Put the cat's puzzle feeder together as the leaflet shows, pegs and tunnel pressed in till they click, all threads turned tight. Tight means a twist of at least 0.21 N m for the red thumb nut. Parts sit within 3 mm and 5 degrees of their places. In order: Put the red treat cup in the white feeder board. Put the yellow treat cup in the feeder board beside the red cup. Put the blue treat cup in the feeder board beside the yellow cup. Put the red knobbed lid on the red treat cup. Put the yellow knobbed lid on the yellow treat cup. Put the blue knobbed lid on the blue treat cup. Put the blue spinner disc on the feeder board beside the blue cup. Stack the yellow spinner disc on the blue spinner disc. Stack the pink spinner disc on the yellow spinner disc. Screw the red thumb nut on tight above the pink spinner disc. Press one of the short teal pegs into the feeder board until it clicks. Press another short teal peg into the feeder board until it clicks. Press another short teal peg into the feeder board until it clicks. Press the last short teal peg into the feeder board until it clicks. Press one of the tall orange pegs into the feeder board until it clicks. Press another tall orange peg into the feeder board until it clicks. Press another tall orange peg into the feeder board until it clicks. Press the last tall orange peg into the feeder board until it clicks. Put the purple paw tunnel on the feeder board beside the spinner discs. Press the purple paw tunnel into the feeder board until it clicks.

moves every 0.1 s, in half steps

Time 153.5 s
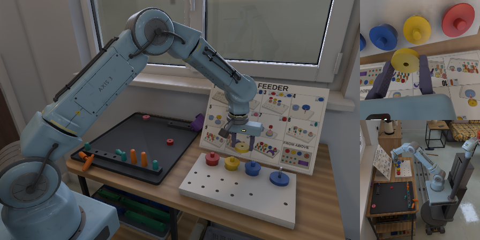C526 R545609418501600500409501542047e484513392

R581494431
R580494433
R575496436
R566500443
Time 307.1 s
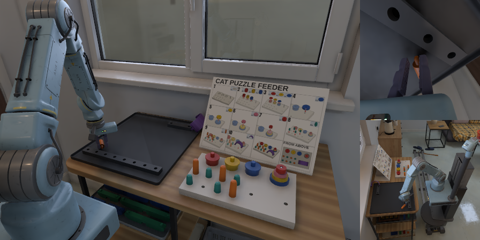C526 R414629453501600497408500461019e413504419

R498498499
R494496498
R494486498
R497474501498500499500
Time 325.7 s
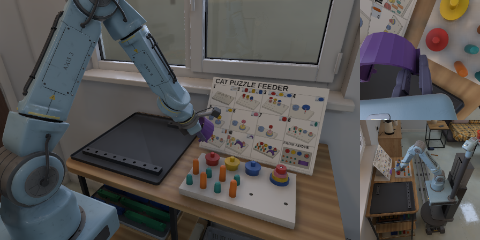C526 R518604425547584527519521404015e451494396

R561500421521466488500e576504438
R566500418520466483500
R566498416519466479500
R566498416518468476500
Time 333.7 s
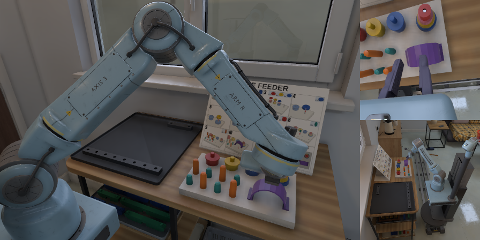C526 R560599371527576559591500458038e491512374

R480422458500500500540
R481426460500500500527
R488442471
R496462486
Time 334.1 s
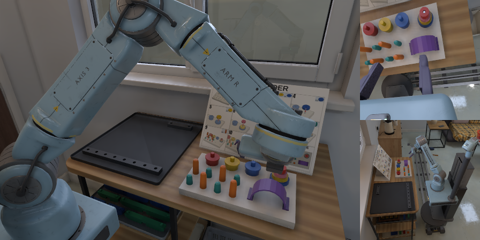C526 R556585364527576559591500458072e484502369

R499480497
hold
hold
hold
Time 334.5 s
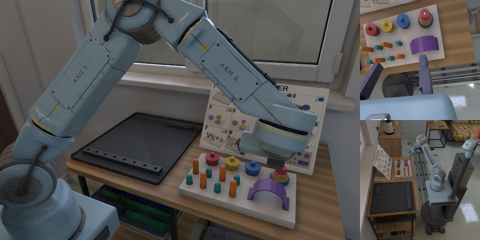C526 R556583364527576559591500458072e482501368

hold
hold
hold
hold
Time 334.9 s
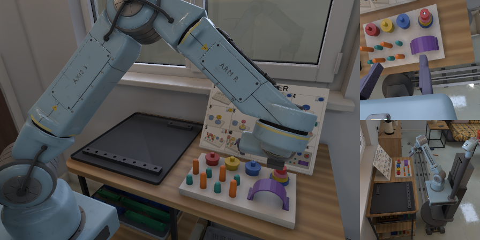C526 R556584364527576559591500458072e482501368

hold
hold
hold
hold
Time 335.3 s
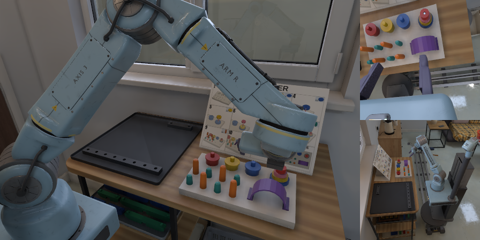C526 R556584364527576559591500458072e482501368

done
